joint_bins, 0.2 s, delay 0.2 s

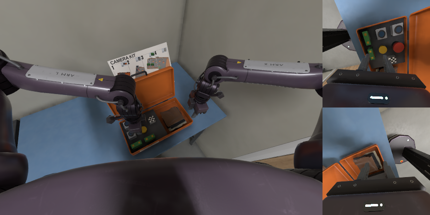R joints 95 49 -110 112 -71 -1 55, 423 -186 173, -1 7 -100, -99 -13 0, 41. L joints 97 32 -112 124 -71 -6 96, 345 98 172, 0 0 -100, 99 12 1, 39. Torso joints 876. Base. Head -3 58. Camera 124 -4 722, 52 -3 -85, -5 -100 0

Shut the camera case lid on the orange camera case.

133 119 130 127 127 129 131 85 127 138 124 132 130 123 123 101 131 128 128 128 128 128
